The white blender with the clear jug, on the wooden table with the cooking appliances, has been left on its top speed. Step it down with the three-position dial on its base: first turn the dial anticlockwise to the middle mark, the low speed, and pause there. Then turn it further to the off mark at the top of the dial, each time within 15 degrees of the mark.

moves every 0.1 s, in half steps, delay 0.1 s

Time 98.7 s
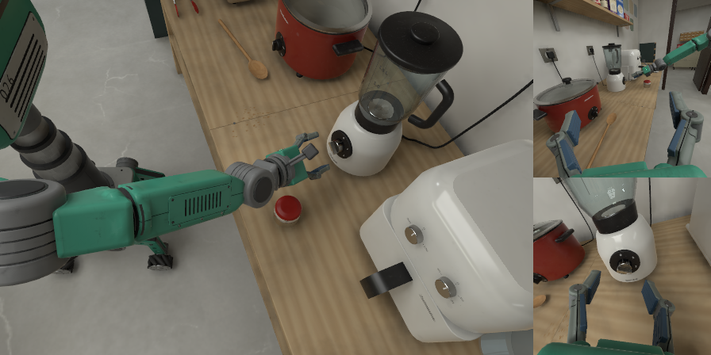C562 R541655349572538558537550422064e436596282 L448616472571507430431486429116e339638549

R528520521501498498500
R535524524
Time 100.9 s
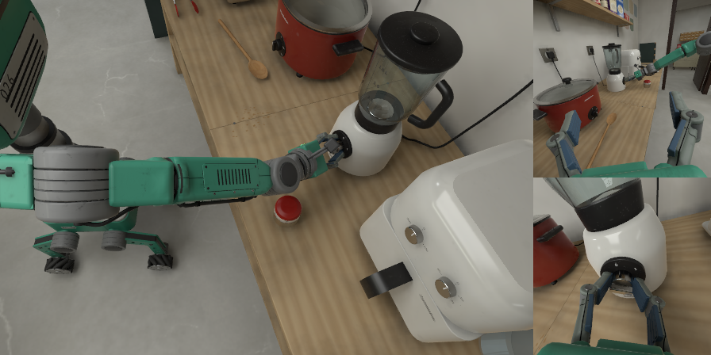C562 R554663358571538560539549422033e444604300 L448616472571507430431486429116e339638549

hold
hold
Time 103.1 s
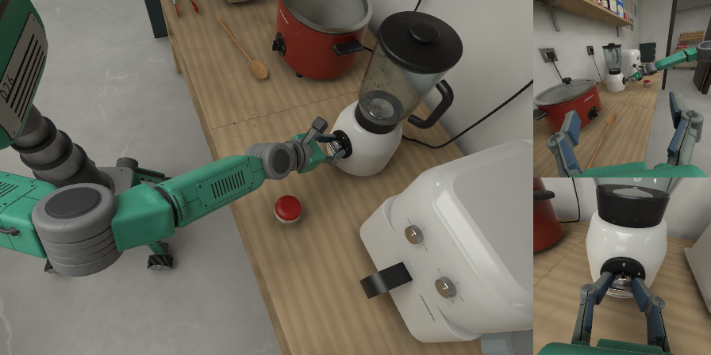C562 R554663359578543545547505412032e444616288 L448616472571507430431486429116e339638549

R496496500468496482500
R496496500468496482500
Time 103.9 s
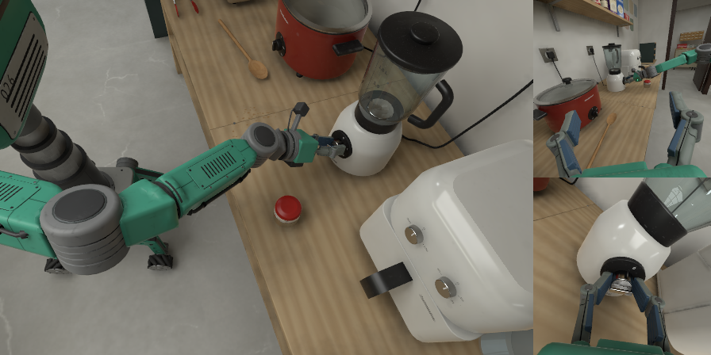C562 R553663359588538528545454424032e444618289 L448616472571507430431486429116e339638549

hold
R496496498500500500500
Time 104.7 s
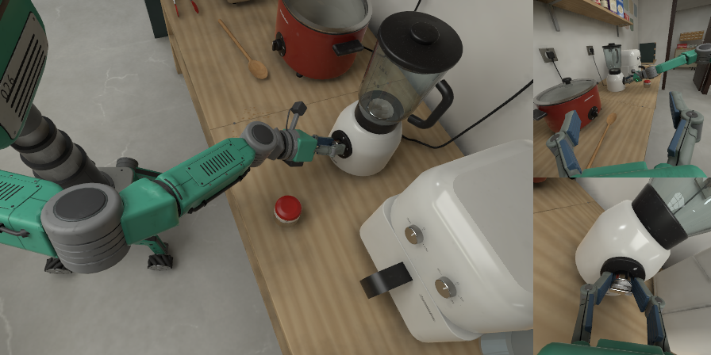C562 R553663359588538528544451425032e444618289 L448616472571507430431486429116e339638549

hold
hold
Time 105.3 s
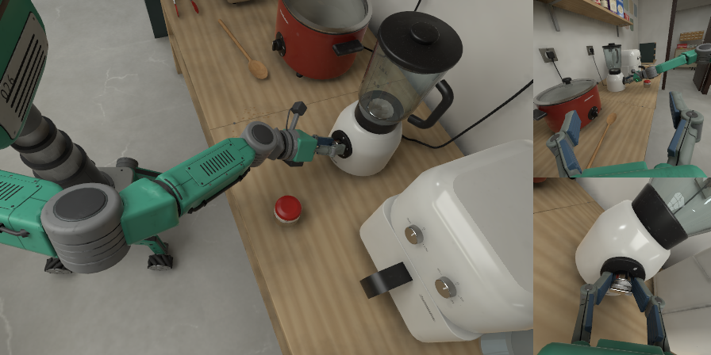C562 R553663359588538528544451425032e444618289 L448616472571507430431486429116e339638549

hold
hold
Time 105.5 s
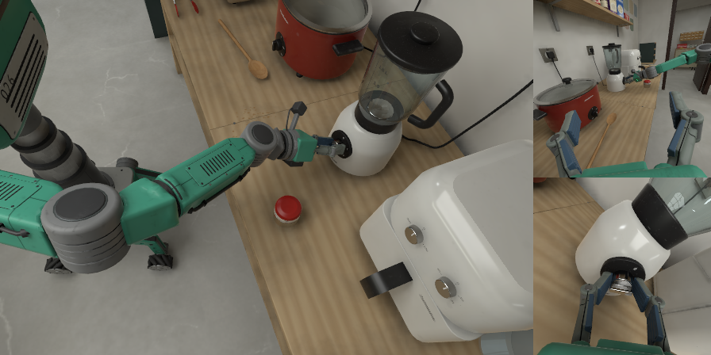C562 R553663359588538528544451425032e444618289 L448616472571507430431486429116e339638549

hold
hold
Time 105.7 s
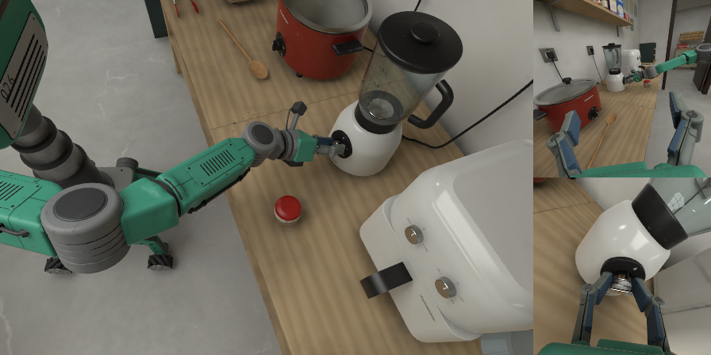C562 R553663359588538528544451425032e444618289 L448616472571507430431486429116e339638549

hold
hold
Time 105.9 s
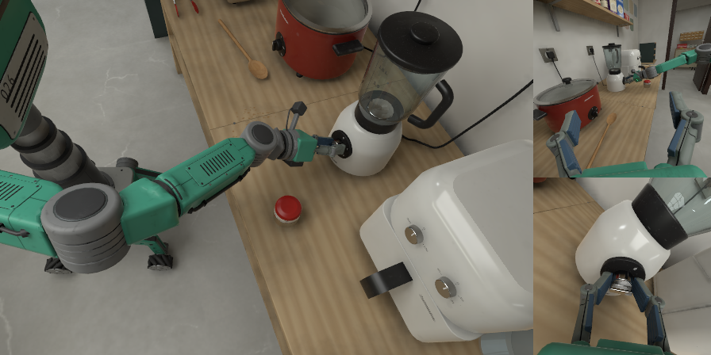C562 R553663359588538528544451425032e444618289 L448616472571507430431486429116e339638549

hold
hold
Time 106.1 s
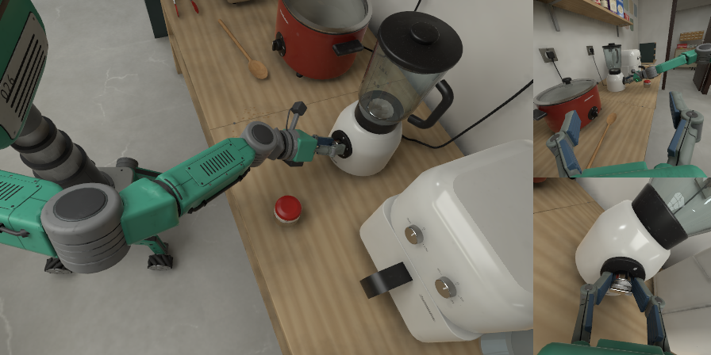C562 R553663359588538528544451425032e444618289 L448616472571507430431486429116e339638549

hold
hold
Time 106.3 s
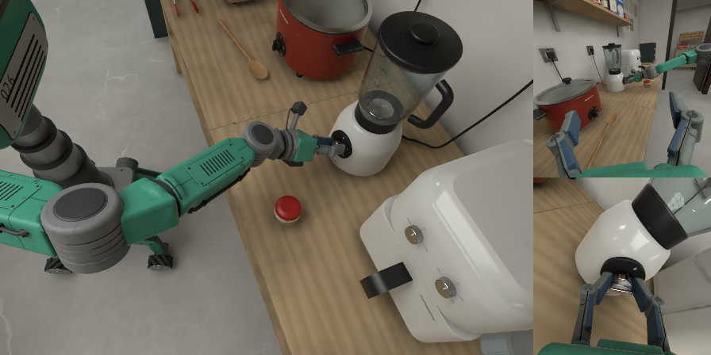C562 R553663359588538528544451425032e444618289 L448616472571507430431486429116e339638549

hold
hold
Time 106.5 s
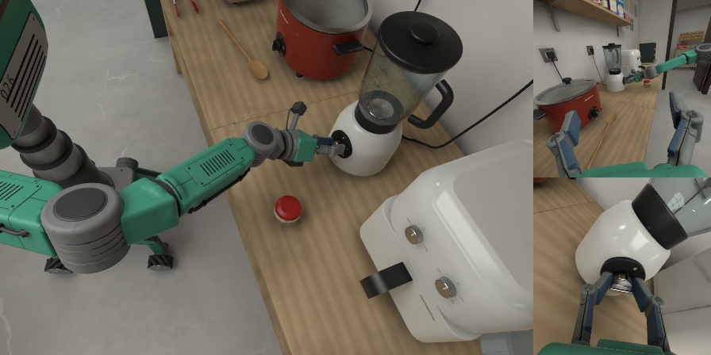C562 R553663359588538528544451425032e444618289 L448616472571507430431486429116e339638549

hold
hold
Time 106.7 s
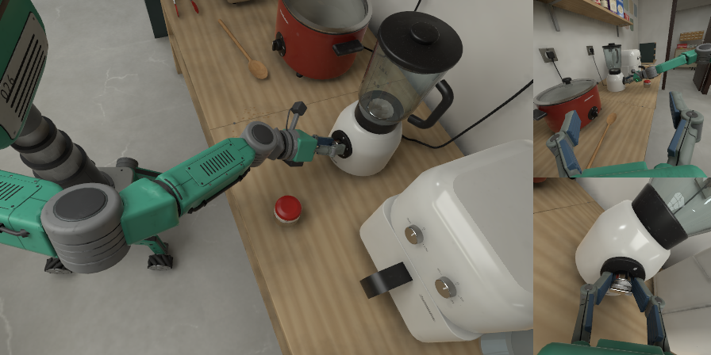C562 R553663359588538528544451425032e444618289 L448616472571507430431486429116e339638549

hold
hold
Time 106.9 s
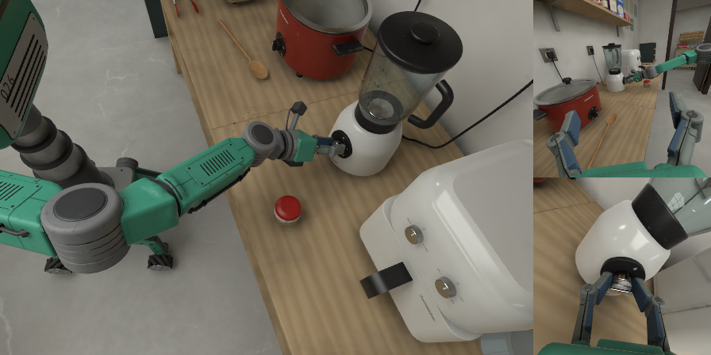C562 R553663359588538528544451425032e444618289 L448616472571507430431486429116e339638549

hold
hold
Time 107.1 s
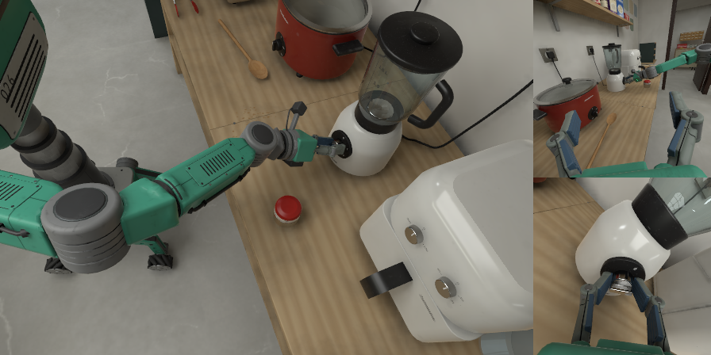C562 R553663359588538528544451425032e444618289 L448616472571507430431486429116e339638549

hold
R496496498491500496500
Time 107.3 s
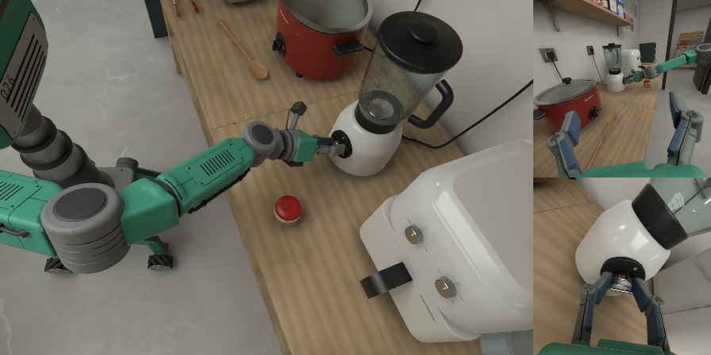C562 R553663359588538528544451425032e444618289 L448616472571507430431486429116e339638549

R496496498482498490500
R496498498476498485500
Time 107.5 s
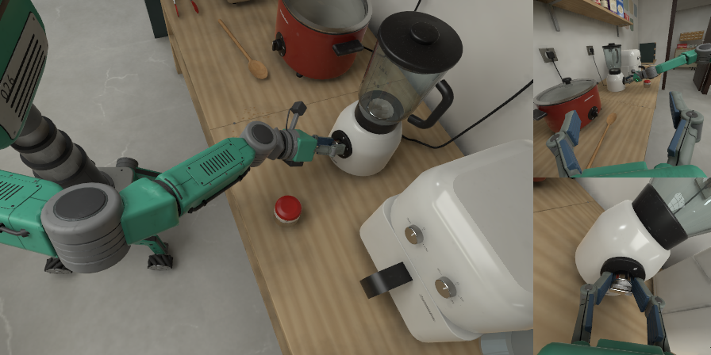C562 R553663359589538527544449426032e445618290 L448616472571507430431486429116e339638549

R496498498470498483500
R496498498467498481500
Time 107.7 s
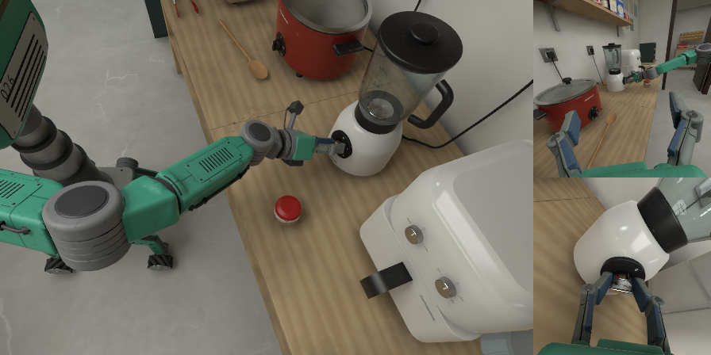C562 R553663359590535524541440431032e445618291 L448616472571507430431486429116e339638549

R496498498467498481500
R496498498468498482500
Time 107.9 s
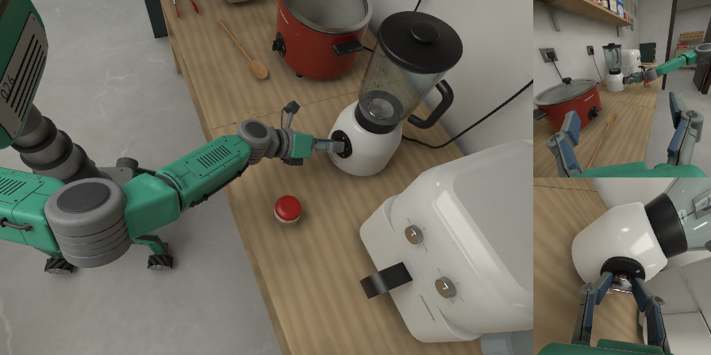C562 R553664359593530520536427442032e445618293 L448616472571507430431486429116e339638549

R496498498468498484500
R496498498467498481500e506508518
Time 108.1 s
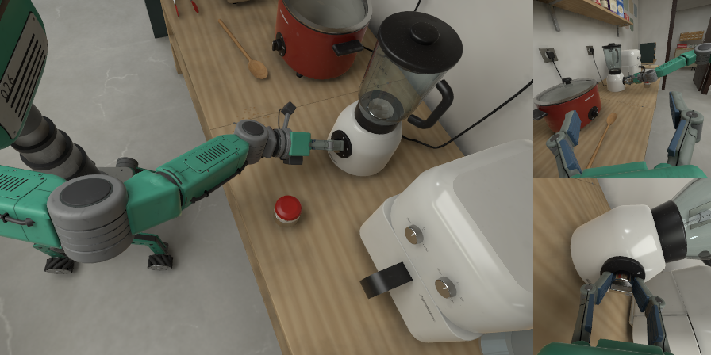C562 R553664359595527517532418452032e446618294 L448616472571507430431486429116e339638549

R496498498467498481500
R496498498467498481500
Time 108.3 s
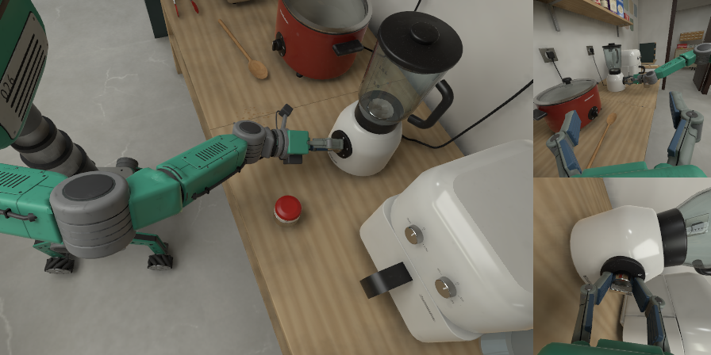C562 R553664360596522515526411463032e446618295 L448616472571507430431486429116e339638549

R497498497467498481500
R499498497468500482500
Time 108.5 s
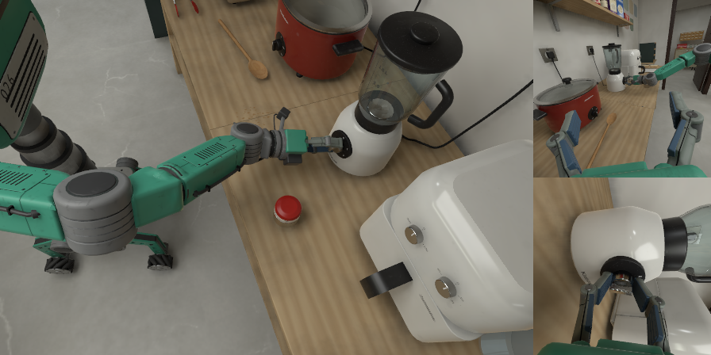C562 R553664360598517514520405475032e446618297 L448616472571507430431486429116e339638549

R499498497468500482500
R499496497474498485500
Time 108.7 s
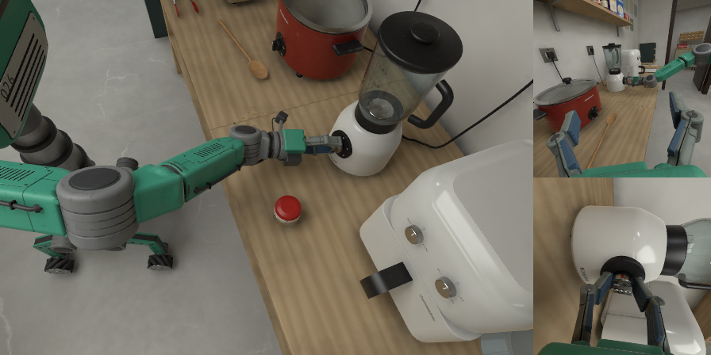C562 R553664360599512512514402487032e447618299 L447616472571507430431486429116e339638549

R499496497479498489500
R497496497488500493500
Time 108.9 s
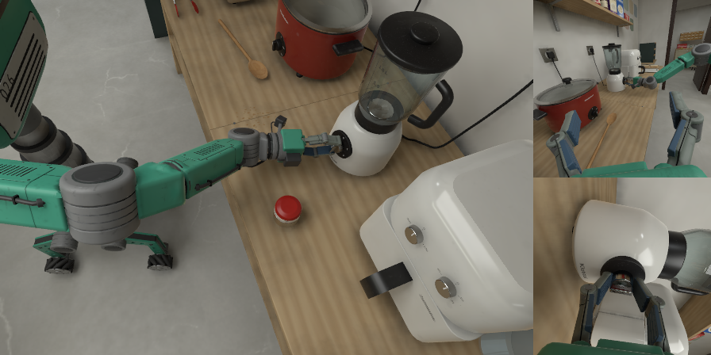C562 R553664360599508512509400497032e447618300 L448616472571507430431486429116e339638549

hold
hold
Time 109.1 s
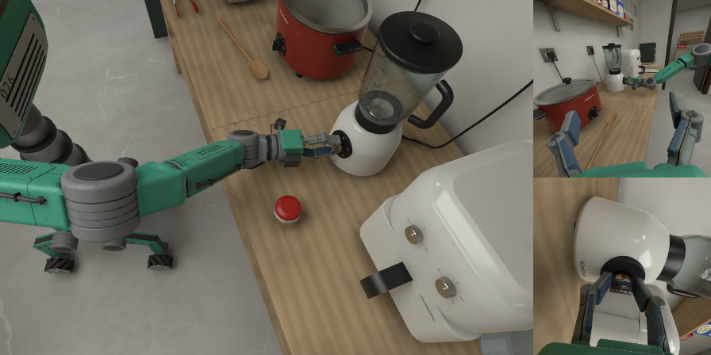C562 R553664360599507512507400500032e447618300 L448616472571507430431486429116e339638549

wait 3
R498494495
hold
hold
R498494495500500500531
hold
hold
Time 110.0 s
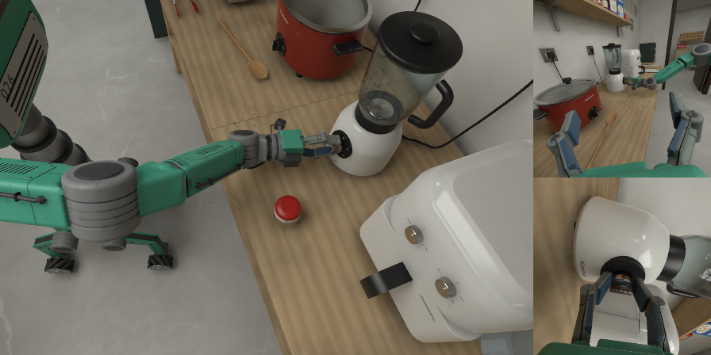C562 R553664360599507512507400500032e447618300 L448616472571507430431486429116e339638549

hold
hold
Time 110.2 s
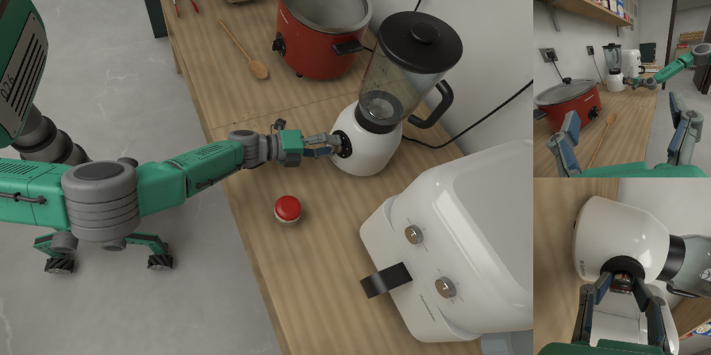C562 R553664359599506512506400500053e447618300 L448616472571507430431486429116e339638549

hold
R484496497
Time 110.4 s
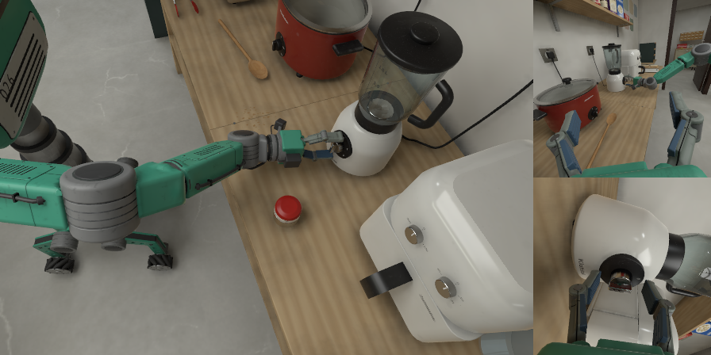C562 R553664359599507512507400500064e447618300 L448616472571507430431486429116e339638549

R459494495
R432488491
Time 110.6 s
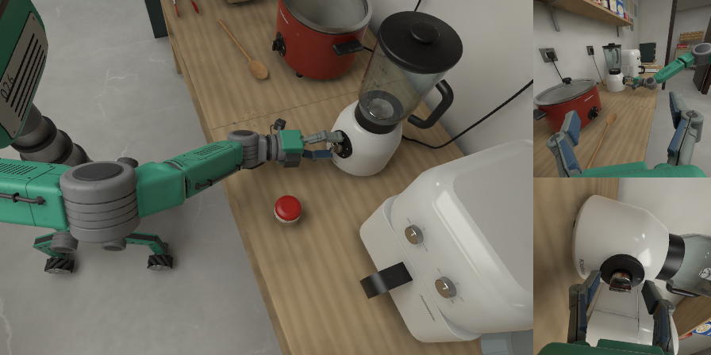C562 R551664359599507512507400500064e446616298 L448616472571507430431486429116e339638549

R410480487
R405468488
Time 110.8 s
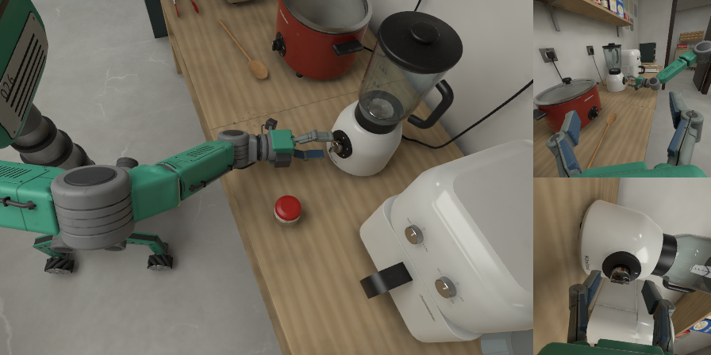C562 R543663358599507512507400501064e444612293 L448616472571507430431486429116e339638549

R411458488
R430456492
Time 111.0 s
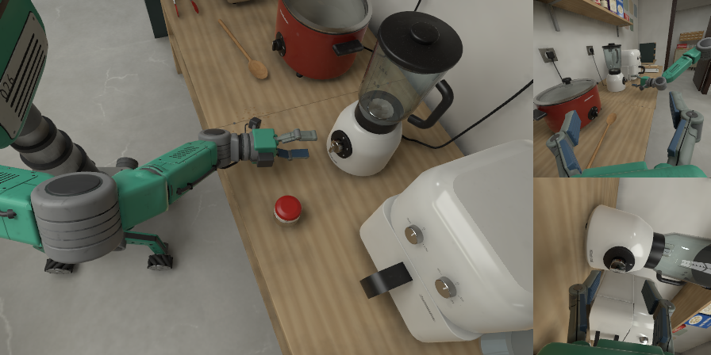C562 R532659357599507512507400500064e442607288 L447616472571507430431486429116e339638549

R450458494
R471470496
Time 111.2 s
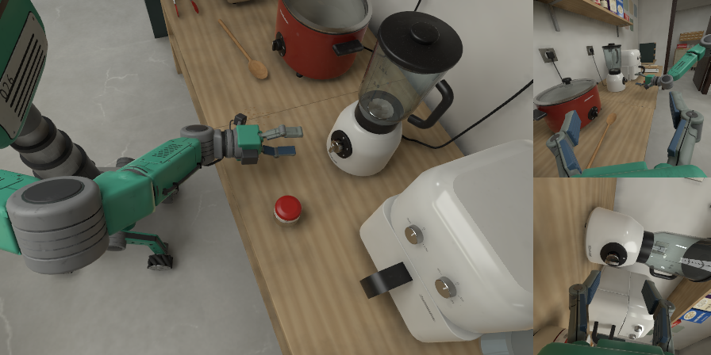C562 R526655356599507512507400500064e440604285 L447616472571507430431486429116e339638549

R488484497
R496494498
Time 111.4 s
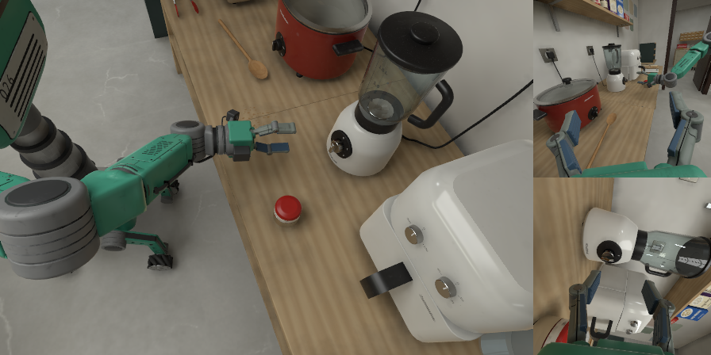C562 R523652356599507512507400500064e439602284 L447616472571507430431486429116e339638549

hold
hold
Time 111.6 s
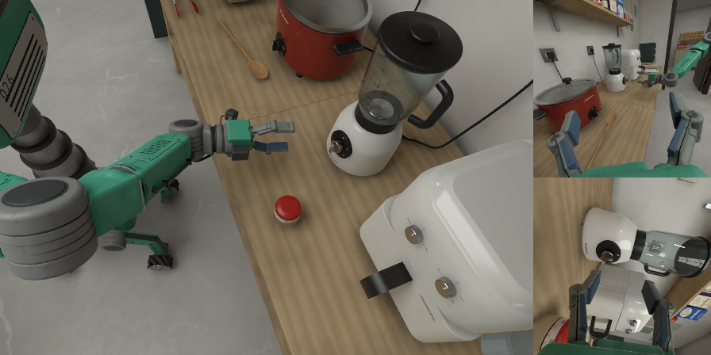C562 R523652356599507512507400500064e439602284 L448616472571507430431486429116e339638549

hold
hold
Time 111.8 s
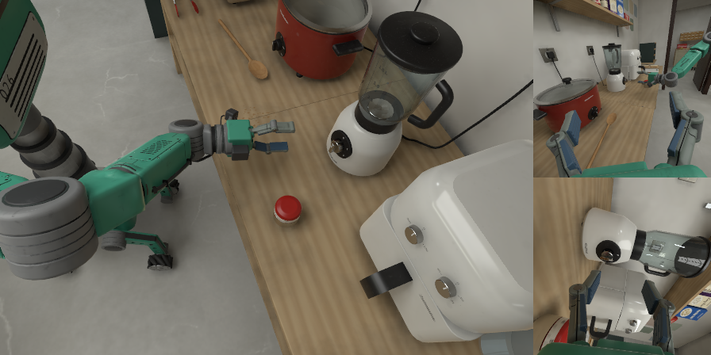C562 R523652356599507512507400500064e439602284 L448616472571507430431486429116e339638549

R498498499
hold
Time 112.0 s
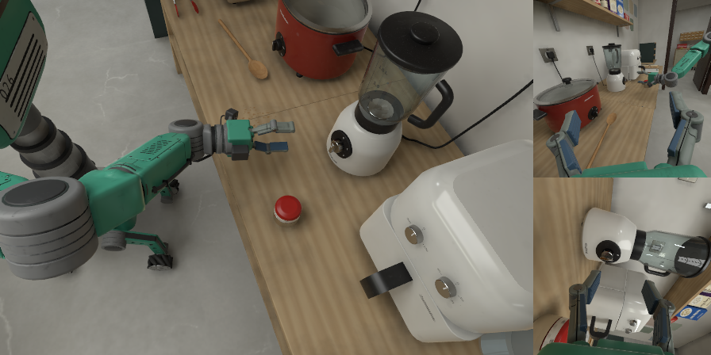C562 R523652356599507512507400500064e439602284 L448616472571507430431486429116e339638549

R499498497
hold
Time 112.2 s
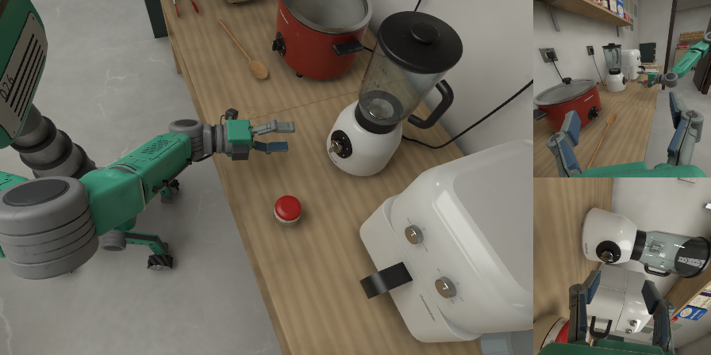C562 R523652356599507512507400500064e439602284 L448616472571507430431486429116e339638549

hold
hold
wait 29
done
